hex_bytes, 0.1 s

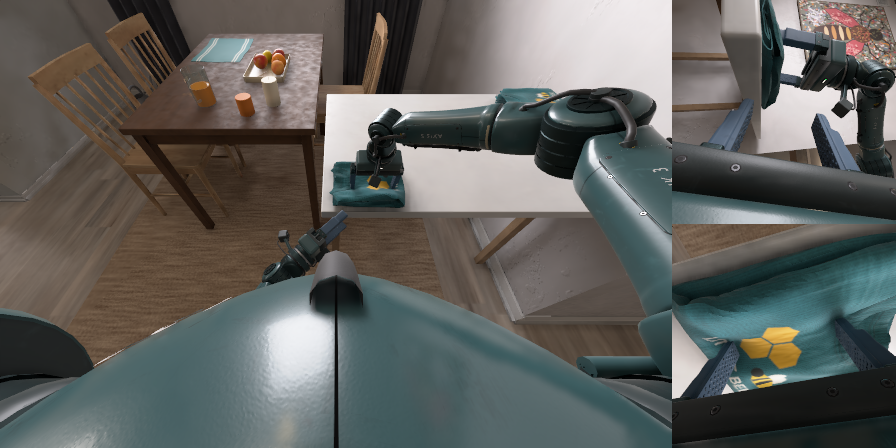R 108 483 490, 1 98 20, -100 1 1, 108. L 14 486 356, 72 -18 67, 0 -97 -26, 66. Base. Head 0 54. Camera 1286, 0 81 58, 100 0 0

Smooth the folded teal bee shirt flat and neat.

8008008008008008000577FB8018047F47FE80F6E5800800800800800
